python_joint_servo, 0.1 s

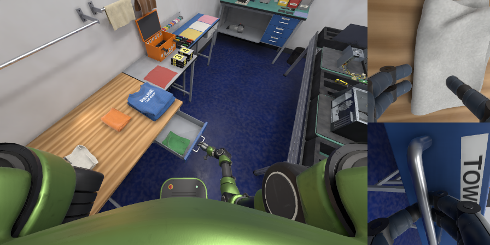R joints 12 -12 72 37 -50 -82, 444 -125 723, 63 71 -31, 21 23 95, 0, tips 0 -5 141, 12 -5 142, -12 -3 143. L joints 84 32 59 46 -113 70, 231 729 895, 13 -9 -99, 79 -58 16, 43, tips 0 31 146, 12 -30 147, -12 -29 147. Torso joints 692. Base. Head 0 60. Camera 99 3 1681, 50 0 -87, 0 -100 0
right.servo_j([0.204, -0.202, 1.259, 0.651, -0.870, -1.432])
right.gripper.move(0.000)
right.move_thumb(0.000, -0.005, 0.141)
right.move_index(0.012, -0.005, 0.142)
right.move_middle(-0.012, -0.003, 0.143)
left.servo_j([1.460, 0.554, 1.038, 0.799, -1.970, 1.223])
left.gripper.move(0.043)
left.move_thumb(0.000, 0.031, 0.146)
left.move_index(0.012, -0.030, 0.147)
left.move_middle(-0.012, -0.029, 0.147)
torso.move(0.692)
base.move(0.000, 0.000, 0.000)
head.move(-0.002, 1.049)

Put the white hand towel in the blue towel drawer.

right.servo_j([0.206, -0.205, 1.267, 0.646, -0.874, -1.428])
right.move_thumb(0.000, 0.019, 0.125)
right.move_index(0.012, -0.021, 0.132)
right.move_middle(-0.012, -0.020, 0.131)
left.servo_j([1.460, 0.554, 1.033, 0.795, -1.965, 1.219])
left.gripper.move(0.044)
